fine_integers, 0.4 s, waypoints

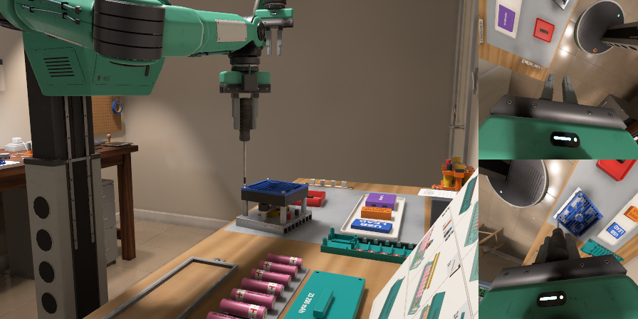R 467 20 244, -1 0 -100, 74 68 0, 29. L 415 341 442, 0 -1 -100, -96 -27 0, 18. Base. Camera 877 -852 309, -43 89 -15, 90 44 -1
46667,1970,24418,-12598,-28701,31,2857,41487,34066,44168,24986,-18908,66,1772,0,0,0

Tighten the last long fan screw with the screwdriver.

46691,1976,24647,233,-31330,-12,0,41480,34074,44166,24986,-18908,67,1772,4,-2,-2
